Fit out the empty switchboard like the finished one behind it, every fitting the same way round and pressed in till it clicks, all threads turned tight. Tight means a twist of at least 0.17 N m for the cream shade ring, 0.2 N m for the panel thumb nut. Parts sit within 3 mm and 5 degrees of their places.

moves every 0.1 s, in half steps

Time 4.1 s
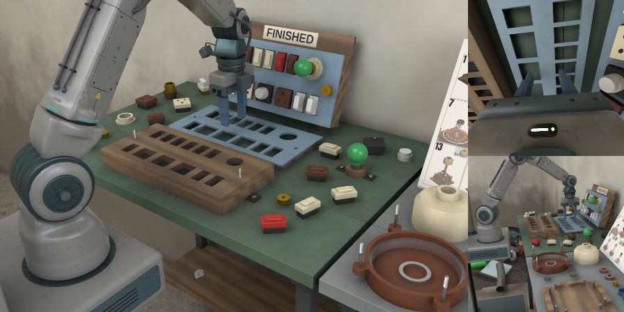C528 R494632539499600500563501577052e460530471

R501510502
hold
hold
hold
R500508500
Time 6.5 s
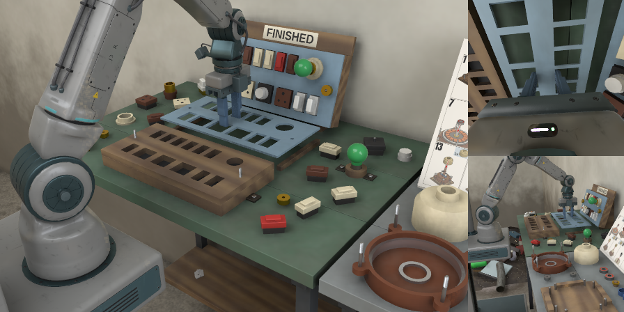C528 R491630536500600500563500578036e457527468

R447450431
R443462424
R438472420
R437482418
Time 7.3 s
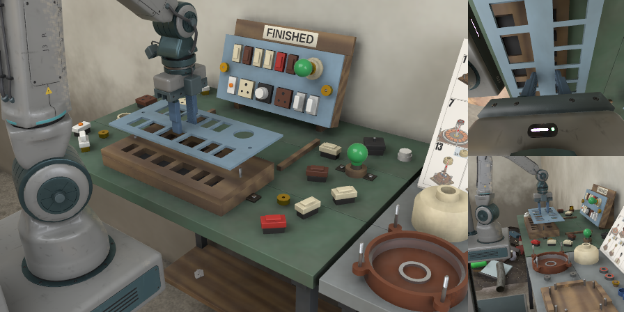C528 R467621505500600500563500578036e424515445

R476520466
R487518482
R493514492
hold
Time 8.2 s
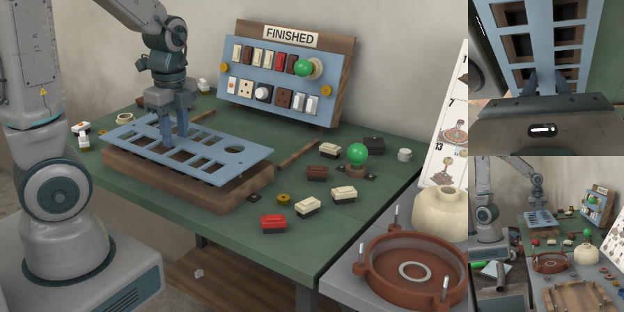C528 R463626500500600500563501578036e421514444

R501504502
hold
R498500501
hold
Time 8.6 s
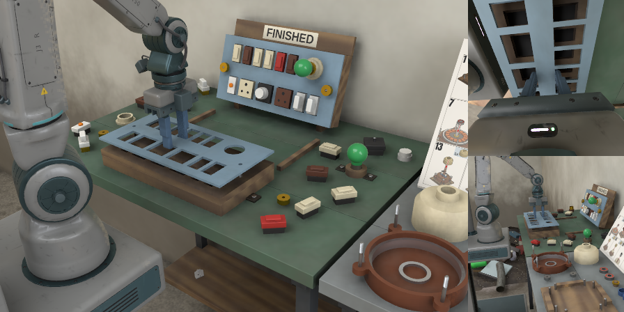C528 R463626500500600500563501578036e422514444

hold
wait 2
R500502500
R500506500
R499508498
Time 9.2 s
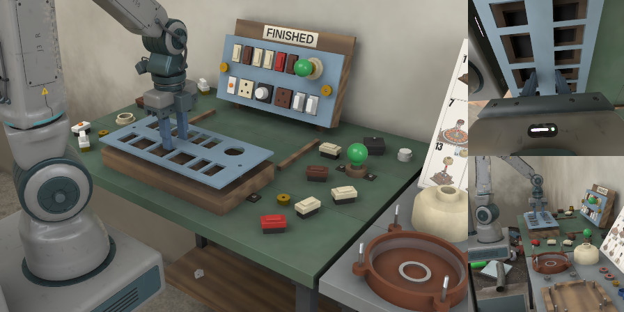C528 R463627500500600500563501578036e422515444

R499508498
R500510500
R500512500
R500510500
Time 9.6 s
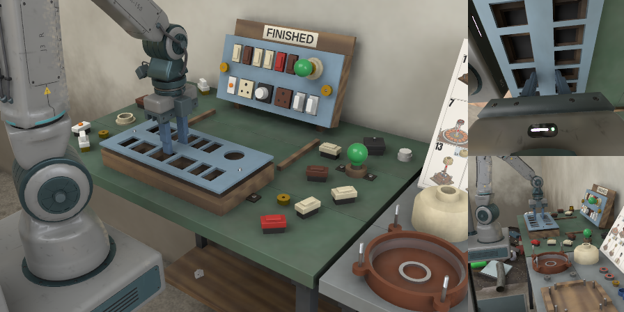C528 R463630500499600500563501578036e424515445

R500510500
R500510500
R500510500
R500510500
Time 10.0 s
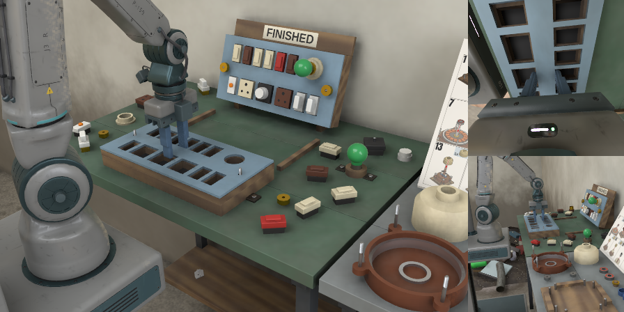C528 R463632500500600500563501578036e426515446

R500510500
R500498500
hold
hold
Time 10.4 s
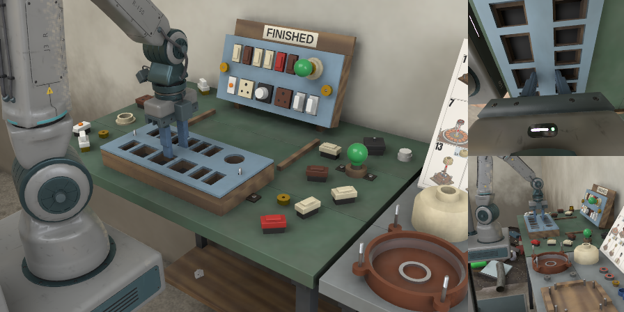C528 R463632500500600500563501578036e426515446

hold
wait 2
R500500500500500500513
hold
hold
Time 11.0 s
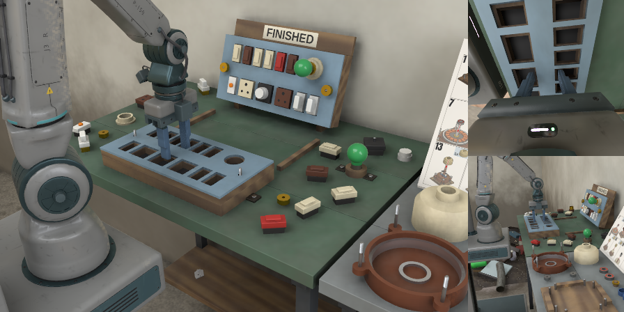C528 R463632500500600500563501578049e426515446

hold
R502492496
R509474492
R526462481500498500500
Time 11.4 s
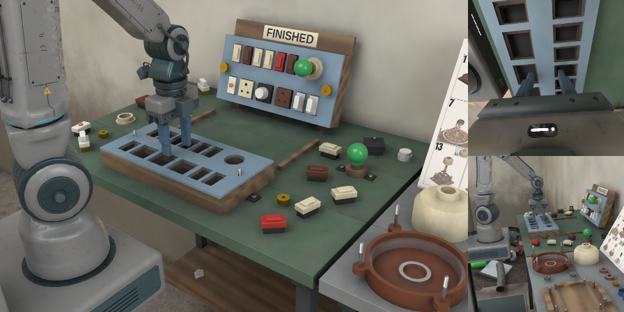C528 R464629499500600500563501578049e424515445

R554460462500494500500
R581468444500490500500
R598478434500488500500
R603488430500486500500
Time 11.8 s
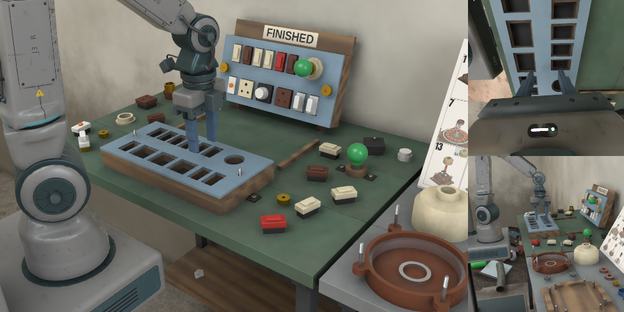C528 R481623488499600500557500582049e424514443

R606496428500484500500
R605504426499484498500
R605512426499484498500
R599520432499486498500
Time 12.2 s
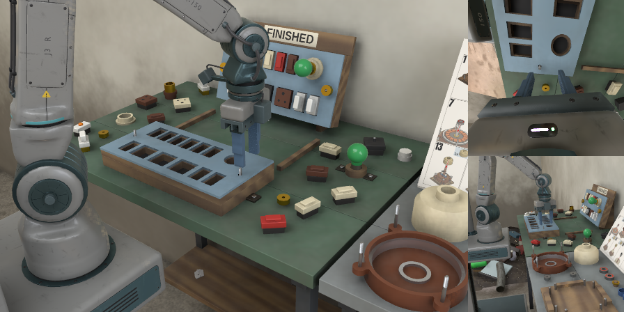C528 R503624473499600500547500588049e435516444

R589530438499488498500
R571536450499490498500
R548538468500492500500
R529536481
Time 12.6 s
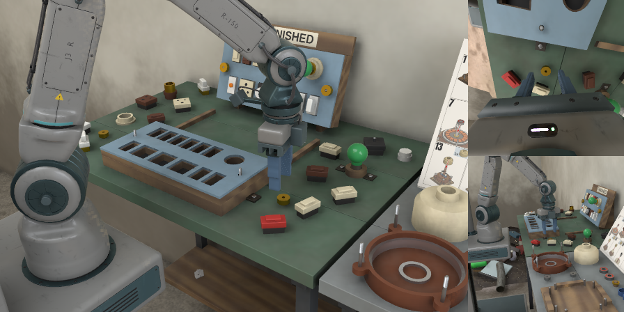C528 R517631464499600500541500591049e449519444

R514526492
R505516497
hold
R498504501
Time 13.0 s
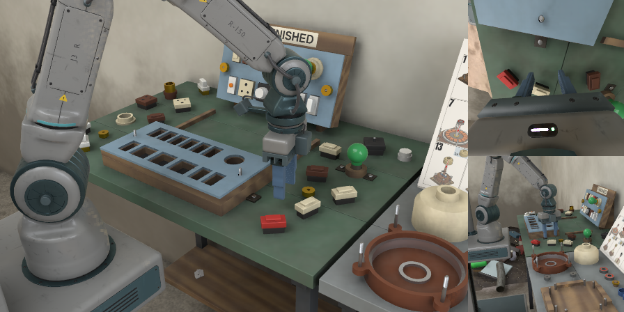C528 R518634463499600500541500591049e453520444

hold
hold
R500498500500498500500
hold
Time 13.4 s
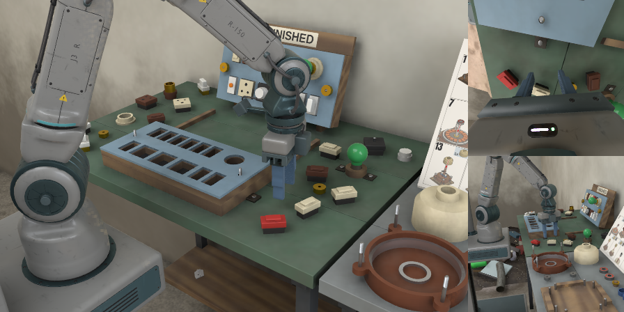C528 R518634463499600500541500591049e453520444

hold
R517494509500500500492
R532488516
R548490523
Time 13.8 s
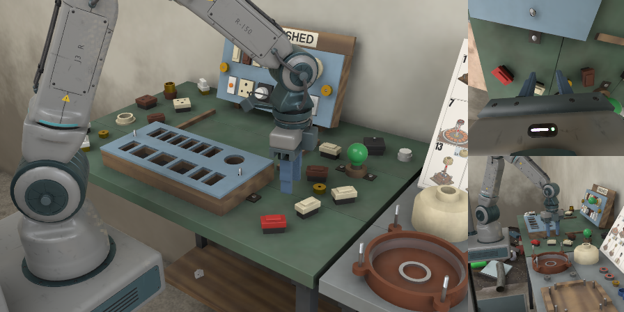C528 R522633465499600500540500592041e454521445

R554496526
R548504523
R535508517
R519506510
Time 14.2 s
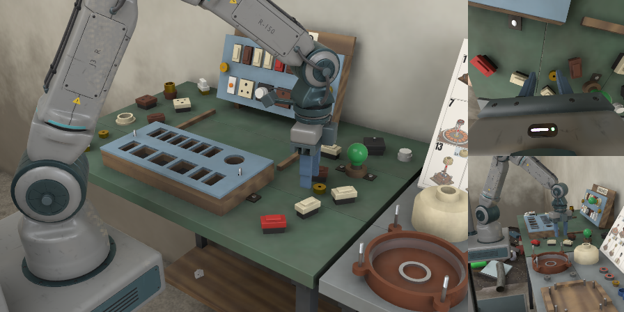C528 R531633469499600500540500591041e462525447

R510506506
R503504501
R502502499
hold
hold
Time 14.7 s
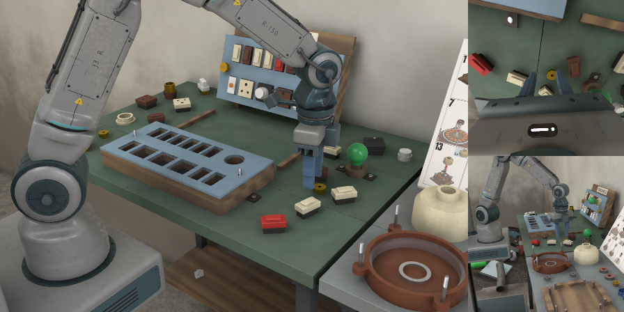C528 R532634470499600500540500592041e464526447

hold
R504494502500516500500
R509488504500536500500
R515490505500552500500
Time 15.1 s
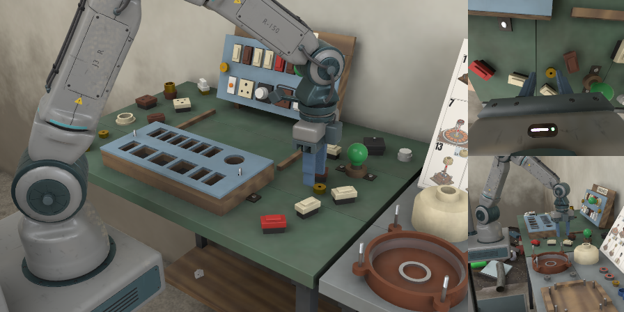C528 R533633470499600500555500583041e464526448

R517496506500558500500
R514502508500550500500
R509504504499538498500
R505508501499522498500
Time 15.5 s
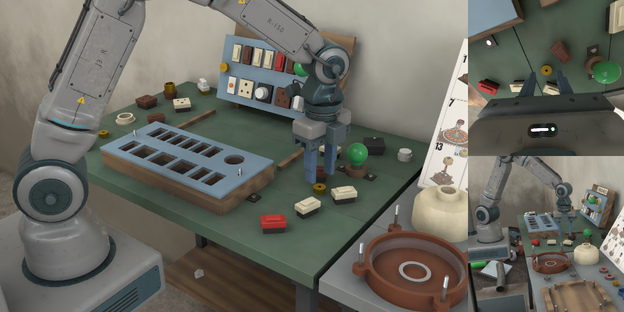C528 R536633471500600500579500561041e465527451

R503508501500510500500
R503506501
hold
hold
hold
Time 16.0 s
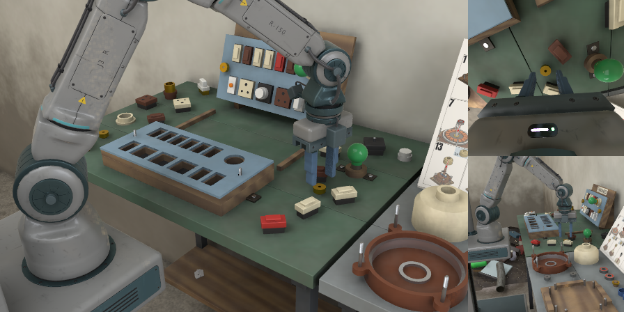C528 R536634472499600500581500559041e466527451

R500510500
R500522500
R500528500
R498528501
